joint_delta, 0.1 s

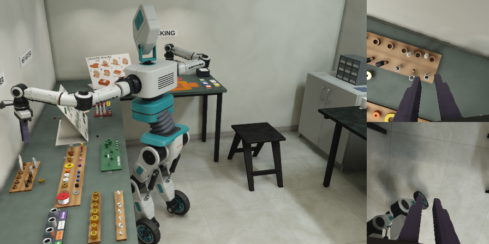R joints 86 109 -70 117 -77 107 -125, 243 -497 182, -6 6 -100, -70 -71 0, 19. L joints 77 94 -66 64 -97 97 -139, 300 734 156, 2 6 -100, 95 -32 0, 26. Torso joints 328. Base. Camera -1164 1577 899, 48 -78 -39, -85 -53 1

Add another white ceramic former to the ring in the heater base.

R500501500500500500500500 L479456494402492453399500 B500500500
